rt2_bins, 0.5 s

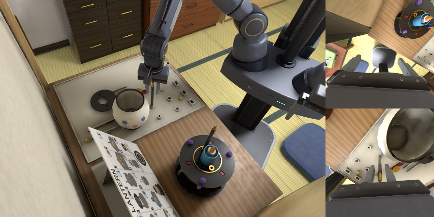R 440 -401 132, 0 0 -100, 43 -90 0, 30. L 430 117 339, 0 0 -100, 0 -100 0, 110. Base. Camera 954 -69 861, -51 -28 -81, -55 83 7

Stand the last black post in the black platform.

0 128 128 128 128 128 128 255 128 128 128 128 128 128 0 128 128 128
